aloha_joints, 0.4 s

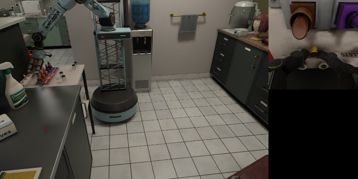R joints 21 56 -43 99 -125 -31 91, 500 -609 886, 3 -26 -96, 100 -5 5, 19, tips 0 -22 176, 30 122 160, 0 20 178, -30 125 157. Torso joints 561. Base. Camera 2019 53 1486, -86 9 -50, 12 99 -2
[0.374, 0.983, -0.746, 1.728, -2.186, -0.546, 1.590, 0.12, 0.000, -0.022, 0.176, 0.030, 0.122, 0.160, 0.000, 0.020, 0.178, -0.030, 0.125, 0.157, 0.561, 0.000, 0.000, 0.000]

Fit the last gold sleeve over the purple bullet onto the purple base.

[0.347, 0.975, -0.774, 1.734, -2.194, -0.565, 1.626, 0.00, 0.000, 0.003, 0.164, 0.030, 0.116, 0.165, 0.000, -0.017, 0.158, -0.030, 0.116, 0.164, 0.561, 0.000, 0.000, 0.000]
